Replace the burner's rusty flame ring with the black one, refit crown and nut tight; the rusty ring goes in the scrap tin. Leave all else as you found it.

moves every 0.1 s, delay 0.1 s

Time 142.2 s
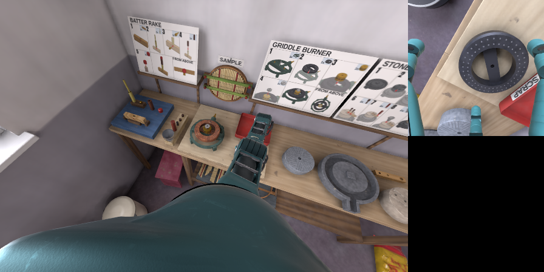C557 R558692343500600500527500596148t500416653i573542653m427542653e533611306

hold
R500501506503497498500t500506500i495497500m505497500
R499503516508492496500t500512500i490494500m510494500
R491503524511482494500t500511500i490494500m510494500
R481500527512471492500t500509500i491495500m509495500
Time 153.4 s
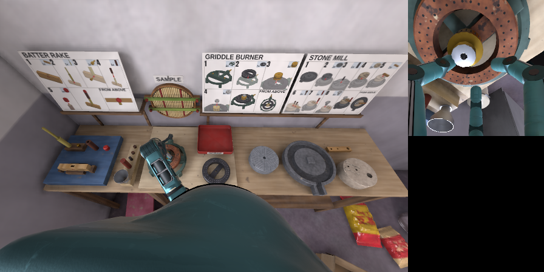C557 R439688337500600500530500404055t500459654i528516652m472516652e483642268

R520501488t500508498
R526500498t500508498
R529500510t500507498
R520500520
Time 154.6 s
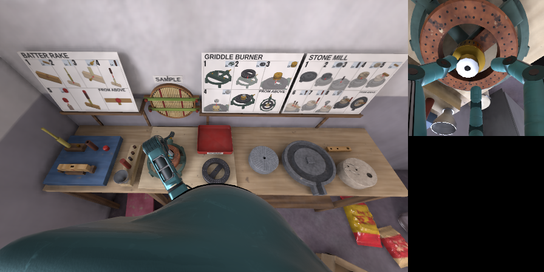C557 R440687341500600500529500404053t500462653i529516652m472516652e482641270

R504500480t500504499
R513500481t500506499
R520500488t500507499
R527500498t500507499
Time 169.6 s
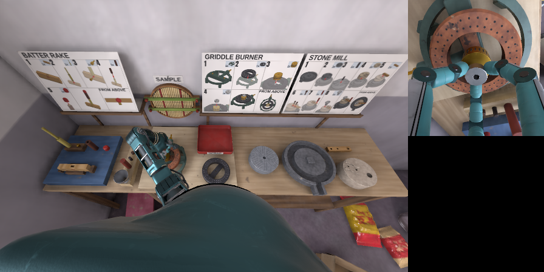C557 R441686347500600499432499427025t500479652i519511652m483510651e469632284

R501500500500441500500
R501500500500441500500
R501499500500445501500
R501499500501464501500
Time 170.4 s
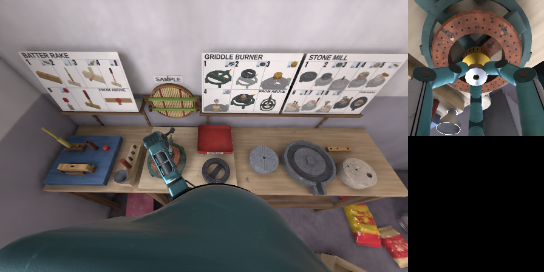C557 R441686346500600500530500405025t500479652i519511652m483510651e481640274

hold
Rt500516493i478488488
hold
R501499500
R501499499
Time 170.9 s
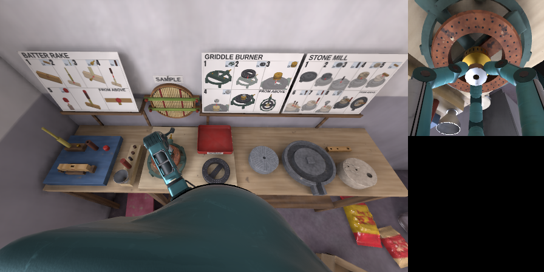C557 R441686346500600500530500405026t500479652i519511652m483510651e481640274

R501499499
hold
hold
R500491500
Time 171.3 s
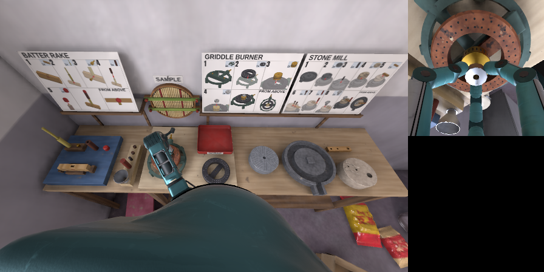C557 R441686346500600500530500405026t500479652i519511652m483510651e481640274

R499482499
R495480495
R491487487499499500500t500518492i477487487m519489490
R482498475499498500500t500520490i474486484m521488487
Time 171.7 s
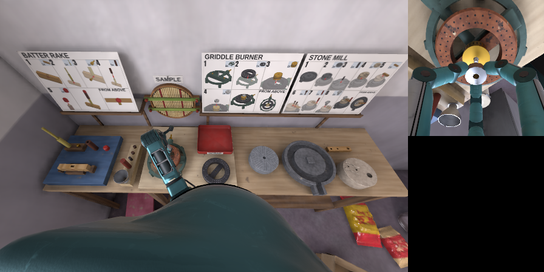C557 R440680345500600500530500405026t500478652i519511652m483510651e480640274

R474508464500496500500t500522488i472484481m524487485
R469519458500495500500t500524487i471483480m524486484
R469526458500495500500m524486485
R470533460500495500500t500523488
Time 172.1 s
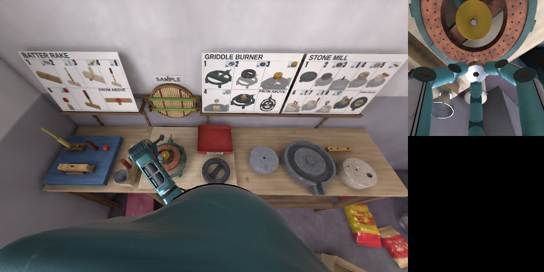C557 R430684331500600500535500406025t500479652i519511652m483510651e479642268

R472537462500494500500
R477542467499495500500
R481544474499496501500
R488542484500497501500
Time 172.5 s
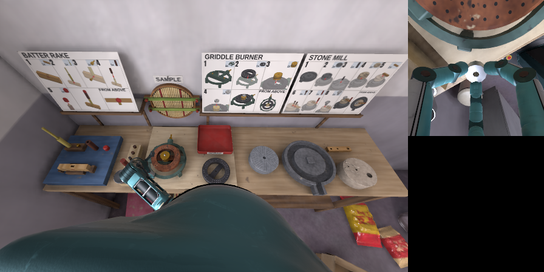C557 R419700316501600500542499409025t500478652i519511652m483510651e479643261

R494536492
R498525498500499500500
R500516500
R500507500
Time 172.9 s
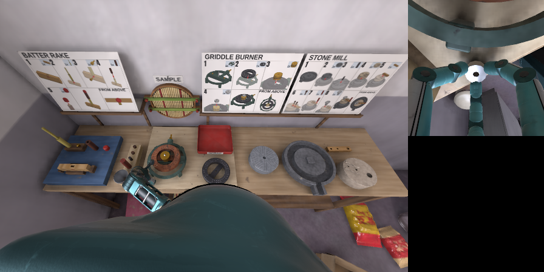C557 R416713313501600499544499410025t500479652i519511652m483510651e477643260

hold
hold
R501505500t500518492i477486487m518490490
Rt500506498i492495497m507496498
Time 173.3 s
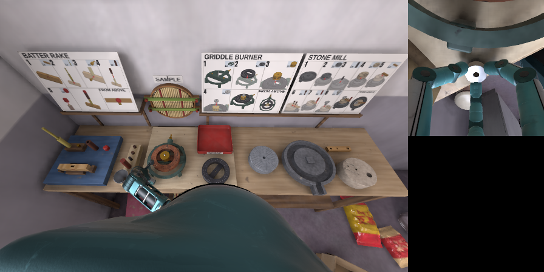C557 R416713313500600500544500410025t500479652i519511652m483510651e476643261

R501504500t500499500i500500501m499500500
R501503500t500499500i501500500
Rt500498500i501501500m499501500
R501499500t500498500i501501499m498501500
R501488500t500495500i504503500m494503500
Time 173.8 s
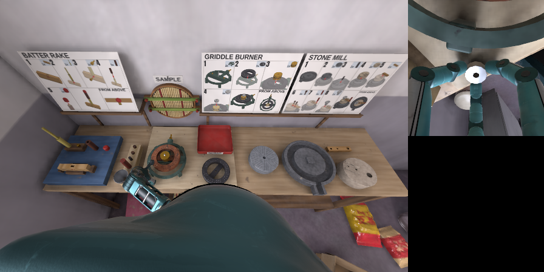C557 R416714313500600500544500410030t500476652i521512652m482511651e477643260

R502476501t500489500i510506500m488507501
R506463507500504500500t500486500i513507500m486508501
R512456516500508500500
R521456528500512500500
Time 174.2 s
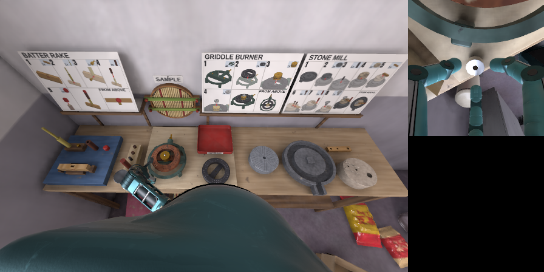C557 R417705314500600500543500410051t500465652i529517652m471517652e478643260

R528462539500515500500m497502500
R533469546500517500500
R535475548500517499500
R534482544500515499500
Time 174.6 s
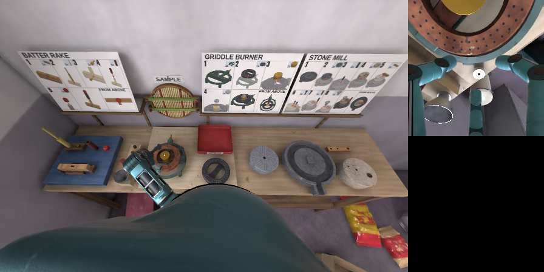C557 R428689328499600500524500403063t500460652i535520652m465520652e479642265

R529487538500511499500
R522493528500507499500
R514497519500504500500
R507499510
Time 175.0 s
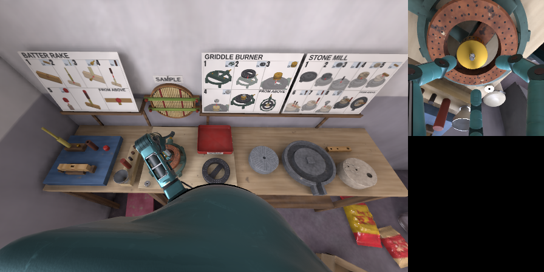C557 R440683344500600499507499400064t500460652i535520652m465520652e478639274

hold
hold
hold
hold
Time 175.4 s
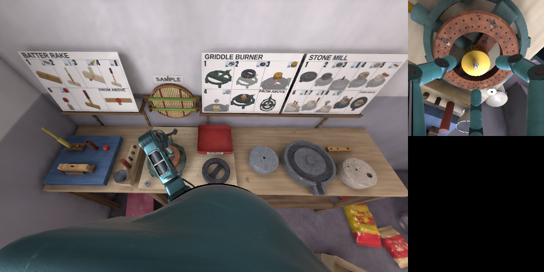C557 R441683346499600499506499400064t500460652i535520652m465520652e479639275

R500512500
R500523500
R500527499
R500522500
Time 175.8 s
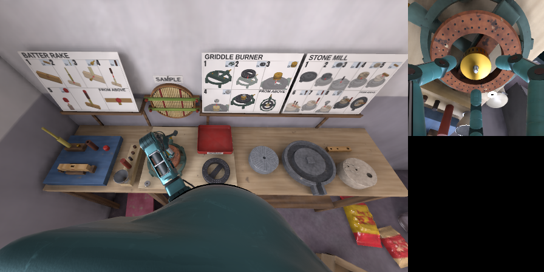C557 R441688346500600499506499400064t500460652i535520652m465520652e479639275

R500514499
hold
hold
hold
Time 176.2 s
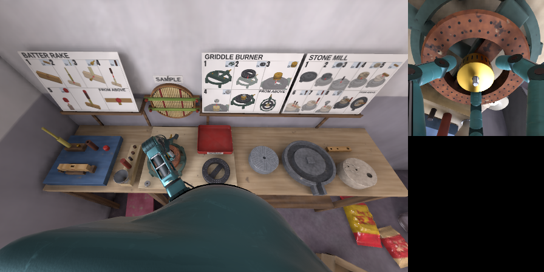C557 R441694346499600499506499400064t500460652i535520652m465520652e479640274

Rt500505500i496498500m504497500
hold
Rt500505500i496498500m504497500
Rt500505500i496498500m504498500
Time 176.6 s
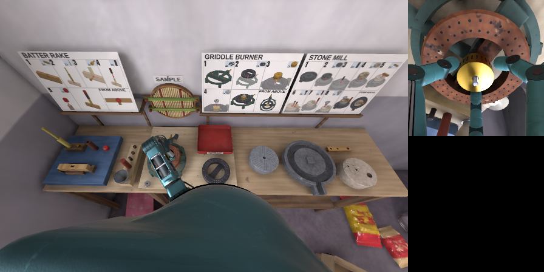C557 R441694346499600500506500400056t500464652i532518652m468518652e479640274

Rt500505500i496498500m504498500
Rt500500501i496498500m504498500
Rt500499500i496498500m504498500
Rt500504499i497498499m504498499
Rt500512496i489494496m511493496
Rt500518494i482489493m519489492
